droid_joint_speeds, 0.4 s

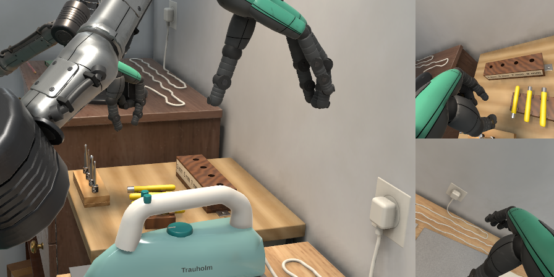R joints 107 36 -58 88 -116 100 -138, 596 -156 1141, 0 0 -100, 100 0 0, 96, tips 15 -12 123, 21 106 124, 4 106 125, -13 107 122, -28 104 102. L joints 48 65 -20 127 44 -107 72, 487 334 970, 5 -2 -100, -78 -63 -3, 16, tips 15 -24 124, 16 -67 125, 6 -44 74, -10 -40 66, -22 -39 60. Torso joints 190. Base. Camera 369 -830 1311, 22 93 -30, 97 -22 4

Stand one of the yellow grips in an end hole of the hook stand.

[0.01, 0.00, 0.00, 0.00, 0.00, 0.00, 0.00, 0.00, 0.000, 0.000, 0.000, 0.000, 0.000, 0.000, 0.000, 0.000, 0.000, 0.000, 0.000, 0.000, 0.000, 0.000, 0.000, 0.19, -0.07, -0.48, -0.08, -0.23, -0.25, 0.80, 1.00, 0.003, -0.031, -0.010, 0.003, 0.043, -0.010, 0.000, 0.000, -0.007, 0.000, 0.000, -0.004, 0.003, -0.001, -0.004, -0.002, 0.000, 0.000, 0.000]
